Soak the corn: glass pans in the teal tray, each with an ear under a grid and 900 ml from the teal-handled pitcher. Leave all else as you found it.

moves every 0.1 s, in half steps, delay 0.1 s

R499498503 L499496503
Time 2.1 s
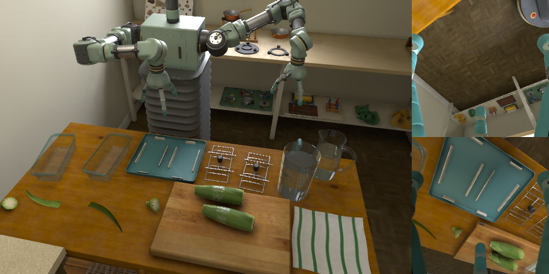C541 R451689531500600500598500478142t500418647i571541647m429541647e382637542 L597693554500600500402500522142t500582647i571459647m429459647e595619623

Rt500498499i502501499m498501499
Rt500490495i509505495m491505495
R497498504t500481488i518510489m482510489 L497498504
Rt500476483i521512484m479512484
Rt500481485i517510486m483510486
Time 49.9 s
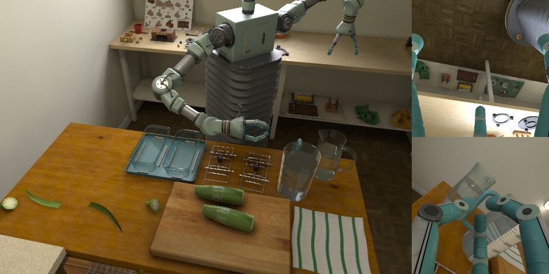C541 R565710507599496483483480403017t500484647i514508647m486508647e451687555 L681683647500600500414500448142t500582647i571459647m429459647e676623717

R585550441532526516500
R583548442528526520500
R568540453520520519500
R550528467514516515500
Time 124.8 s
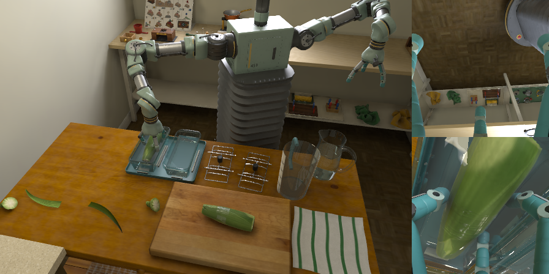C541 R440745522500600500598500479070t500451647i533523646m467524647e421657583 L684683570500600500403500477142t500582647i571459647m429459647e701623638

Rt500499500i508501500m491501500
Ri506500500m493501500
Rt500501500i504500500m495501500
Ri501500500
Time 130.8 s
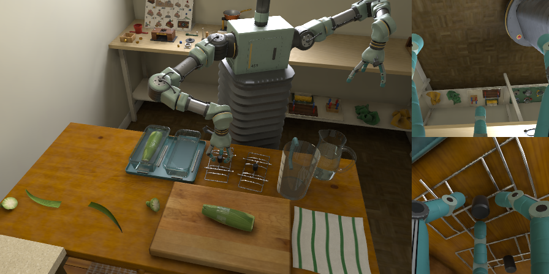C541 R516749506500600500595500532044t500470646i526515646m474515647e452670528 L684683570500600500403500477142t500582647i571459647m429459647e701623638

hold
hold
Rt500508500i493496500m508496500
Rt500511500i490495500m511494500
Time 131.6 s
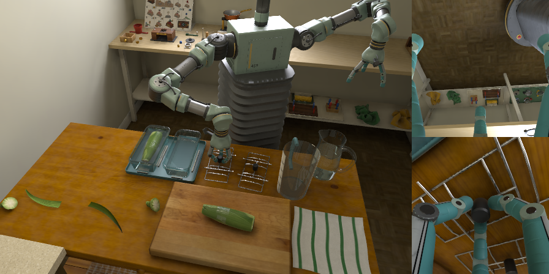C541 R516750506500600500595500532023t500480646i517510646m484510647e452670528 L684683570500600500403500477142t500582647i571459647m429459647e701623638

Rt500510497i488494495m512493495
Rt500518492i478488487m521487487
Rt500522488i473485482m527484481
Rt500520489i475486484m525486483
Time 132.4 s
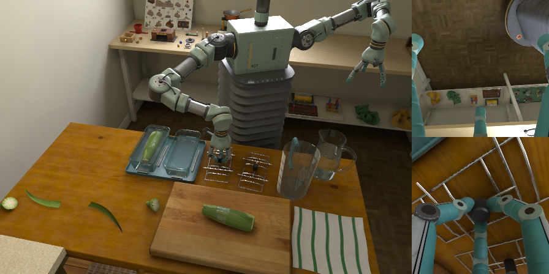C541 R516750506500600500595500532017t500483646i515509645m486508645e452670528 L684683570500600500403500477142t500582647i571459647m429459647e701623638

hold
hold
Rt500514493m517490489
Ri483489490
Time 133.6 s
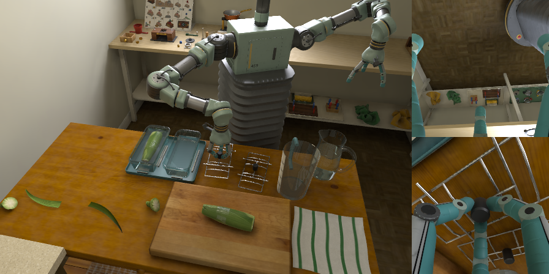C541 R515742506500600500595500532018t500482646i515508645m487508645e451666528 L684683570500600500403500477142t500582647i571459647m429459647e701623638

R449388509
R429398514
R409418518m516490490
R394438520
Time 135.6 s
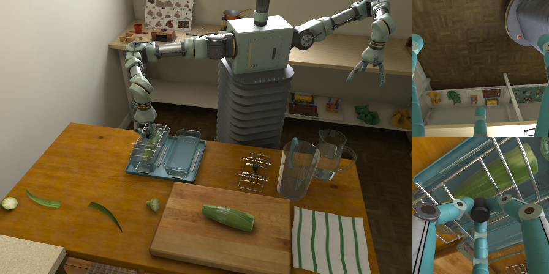C541 R436725519500600500595500531018t500482646i515508645m487508645e421660587 L684683570500600500403500477142t500582647i571459647m429459647e701622638

hold
hold
hold
hold
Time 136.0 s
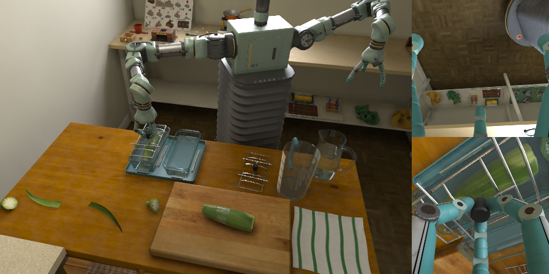C541 R436725519500600500595501531018t500482646i515508645m487508645e421660588 L684683570500600500403500477142t500582647i571459647m429459647e701622638

R504496503
hold
hold
R501496502
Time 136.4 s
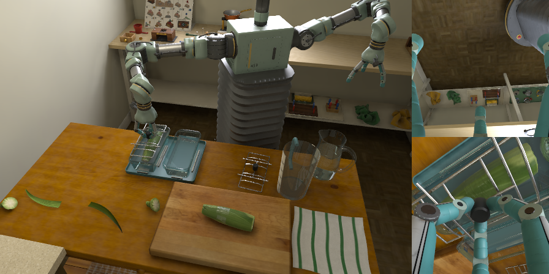C541 R436725519500600500595501531018t500482646i515508645m487508645e421660588 L684683570500600500403500477142t500582647i571459647m429459647e701622638

hold
hold
R501514502500502500500
R501532502499506498500
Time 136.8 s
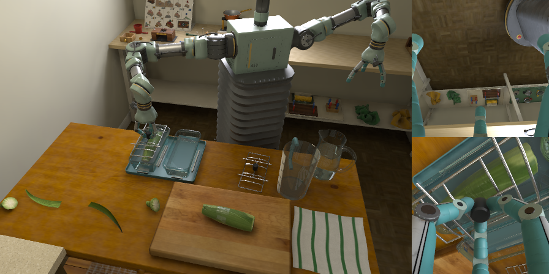C541 R436725519500600500595501531018t500482646i515508645m487508645e421660587 L684683570500600500403500477142t500582647i571459647m429459647e701622638

R500536504499506498500
R499528503499506498500
R499518503
R501514502
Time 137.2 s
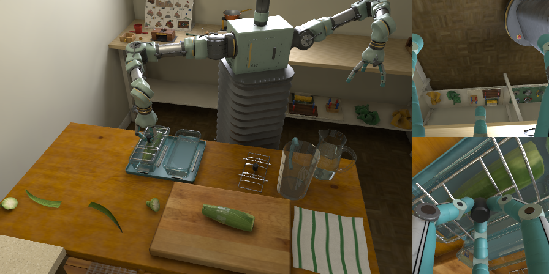C541 R436731519500600500596500528018t500482646i515508645m487508645e421660587 L684683570500600500403500477142t500582647i571459647m429459647e701622638

R501510502
R501508502
R501504502m515490491
hold
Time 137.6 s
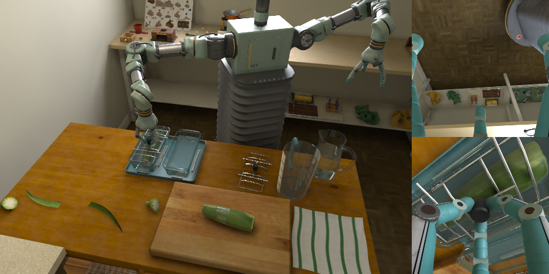C541 R436734519500600500596500528018t500482646i515508645m487508645e421660586 L684683570500600500403500477142t500582647i571459647m429459647e701622638

hold
hold
R498498501
hold
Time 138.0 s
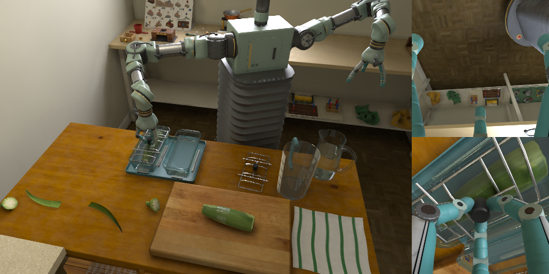C541 R436734519500600500596500528018t500482646i515508645m486508645e421660586 L684683570500600500403500477142t500582647i571459647m429459647e701622638

hold
hold
hold
hold
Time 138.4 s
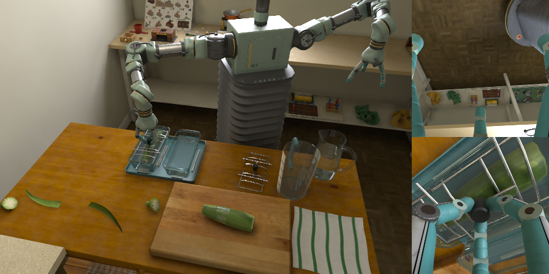C541 R436734519500600500596500528018t500482646i515508645m486508646e421660586 L684683570500600500403500477142t500582647i571459647m429459647e701622638

hold
hold
hold
Rt500507497i491494496m508495496
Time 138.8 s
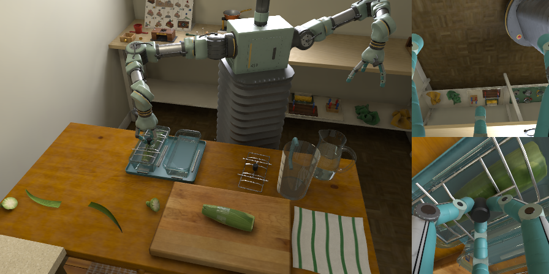C541 R436734519500600500596500528018t500482646i515508645m486508646e421660586 L684683570500600500403500477142t500582647i571459647m429459647e701622638

Rt500499500i499500500m501500500
Rt500499500i501501500m499501500
Rt500498500i502501500m498501500
Rt500497500i503502500m497502500
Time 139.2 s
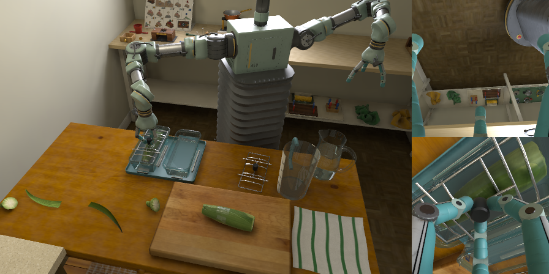C541 R436734519500600500596500528021t500481646i516509646m485509646e421660586 L684683570500600500403500477142t500582647i571459647m429459647e701622638

Rt500492500i507504500m491505500
Rt500483500i515508500m484509500
Rt500477501i520512501m479512501
R501496502t500474501i524514501m476514501
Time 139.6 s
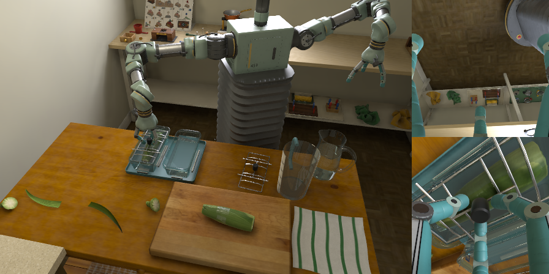C541 R436734519501600500596500528038t500472646i523513646m477513646e421660586 L684683570500600500403500477142t500582647i571459647m429459647e701622638

Rt500478500i521512500m479512500
hold
hold
hold
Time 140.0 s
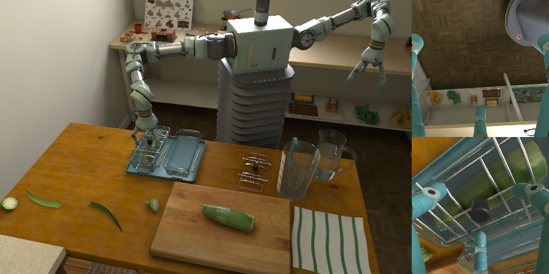C541 R436734519501600500596500528095t500444647i548527647m453528647e421660586 L684683570500600500403500477142t500582647i571459647m429459647e701622638

hold
hold
hold
R501486502
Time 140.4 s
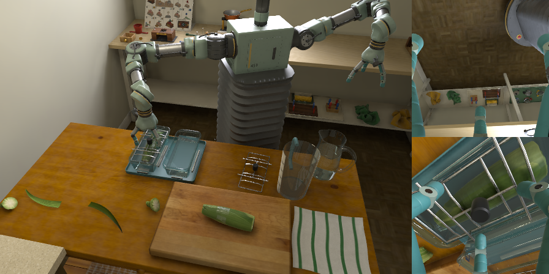C541 R436734519501600500596500528099t500442646i550529646m450529646e421660586 L684683570500600500403500477142t500582647i571459647m429459647e701622638

R502468504
R510452497501498502500
R522446485499494503500
R543454461498488505500
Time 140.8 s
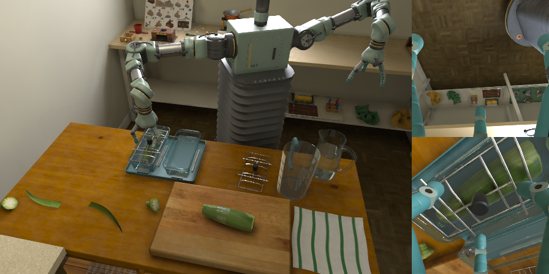C541 R436729519500600500596500528099t500442646i550529646m450529646e421660587 L684683570500600500403500477142t500582647i571459647m429459647e701622638

R567470436499480507500
R585484419497476508500
R591488413497474508500
R592490415495474509500
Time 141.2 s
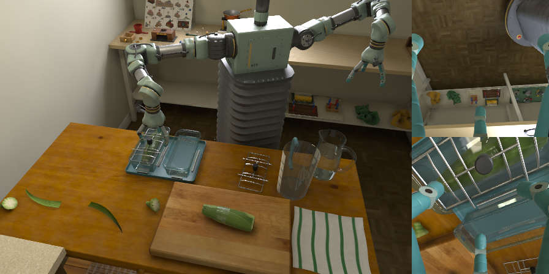C541 R447723508496600499592504538099t500442646i550529646m450529646e423657574 L684683570500600500403500477142t500582647i571459647m429459647e701622638

R592488415495474509500
R592488415493474508500e554486391
R592488415493474508500e559484393
R592488415493474508500e566484397
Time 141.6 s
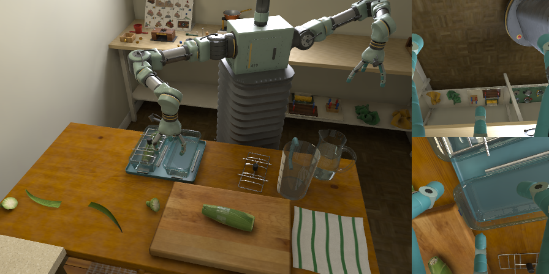C541 R464722492491599495584510553099t500442646i550529646m450529646e431656554 L684683570500600500403500477142t500582647i571459647m429459647e701623638

R589488414493474508500e572488401
R589488414493474508500
R590488416493472508500
R592488415492474506500
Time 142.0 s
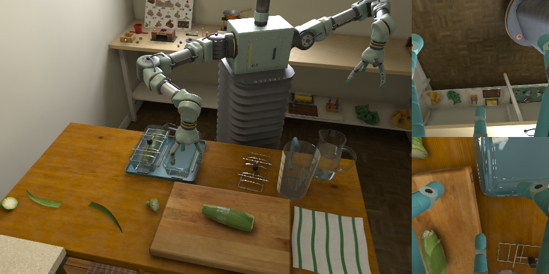C541 R481720475487599489574517566099t500442646i550529646m450529646e443653535 L684683570500600500403500477142t500582647i571459647m429459647e701623638

R590488416492474506500
R590488416492474506500
R589490414492474506500
R589488414489474505500
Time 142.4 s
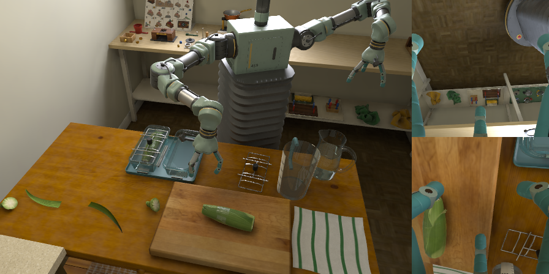C541 R498718459485597483561522576099t500442646i550529646m450529646e459653521 L684683570500600500403500477142t500582647i571459647m429459647e701623639

R589490417489474505500
R589492417489472505500
R585500419491472504500
R573510431490476503500
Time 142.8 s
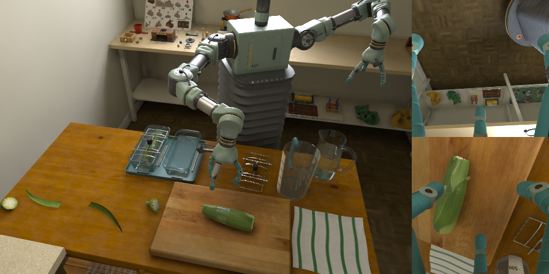C541 R514717442485596475546529584099t500442646i550529646m450529646e478654511 L684683570500600500403500477142t500582647i571459647m429459647e701623639

R552520448490480503500
R532520469492486502500
hold
hold
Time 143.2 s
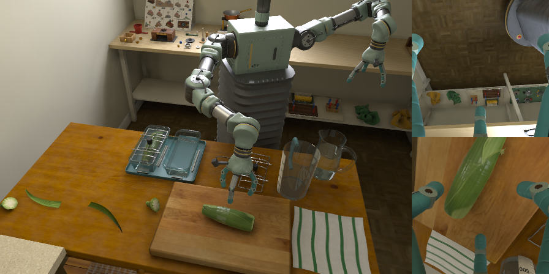C541 R526720431487594469534534588099t500442646i550529646m450529646e492659507 L685683570500600500403500477142t500582647i571459647m429459647e701623639

hold
hold
hold
hold
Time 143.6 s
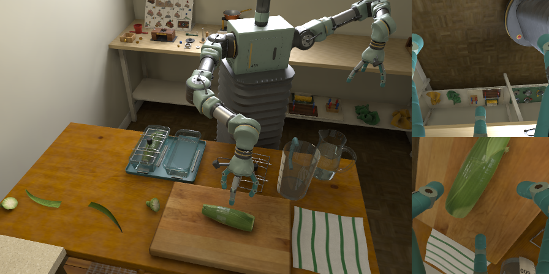C541 R526720430488594468533534588099t500442646i550529646m450529646e492659506 L684683570500600500403500477142t500582647i571459647m429459647e701623639

hold
R495498503
hold
hold
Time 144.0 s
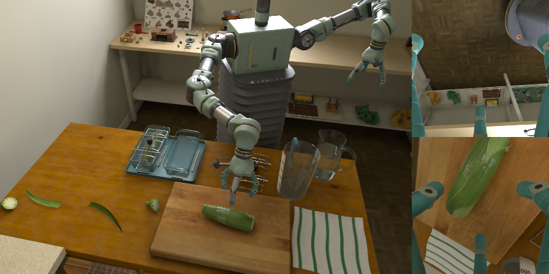C541 R526720430487594468533534588099t500442646i550529646m450529646e492659507 L685683570500600500403500477142t500582647i571459647m429459647e701623639

hold
R496516495e516506497
R496534487
R493558477
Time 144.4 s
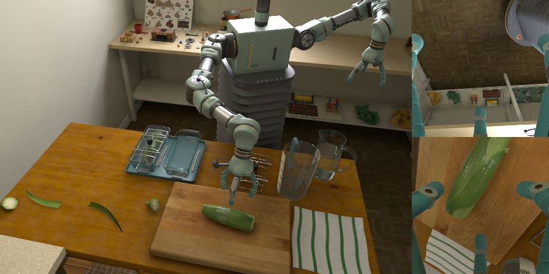C541 R526721430488594468533534588100t500442646i550529646m450529646e492659506 L685683570500600500403500477142t500582647i571459647m429459647e701623639

R492568470
R490568474
R490556480
R491542486499500498500
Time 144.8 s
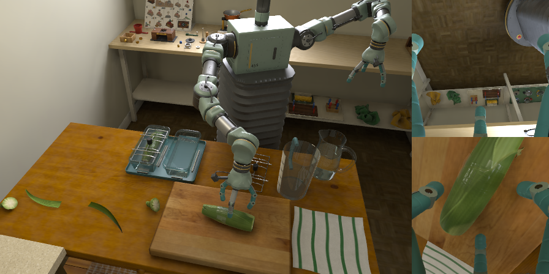C541 R525733425488594468533534588100t500442646i550529646m450529646e500666506 L685683570500600500403500477142t500582647i571459647m429459647e701623639

R494530492
hold
R498504501
hold
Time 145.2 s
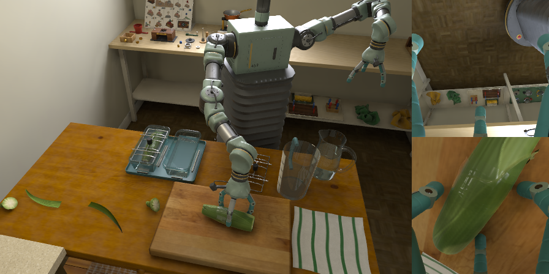C541 R524740422488594468533534588100t500442646i550529646m450529646e505671506 L685683570500600500403500477142t500582647i571459647m429459647e701623639

hold
hold
hold
hold
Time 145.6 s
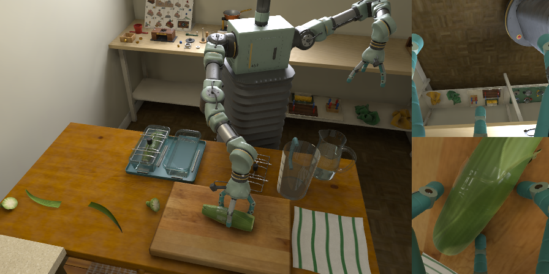C541 R524740422488594468533534588100t500442646i550529646m450529646e505671506 L685683570500600500403500477142t500582647i571459647m429459647e701623639

R496496506
hold
R496496506
hold
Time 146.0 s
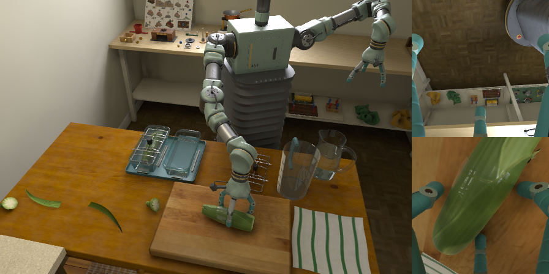C541 R524740422488594468533534588100t500442646i550529646m450529646e505671506 L685683570500600500403500477142t500582647i571459647m429459647e701623639

hold
Rt500506500i496498500m504498500
Rt500514500i489494500m511494500
Ri489494500m511494500
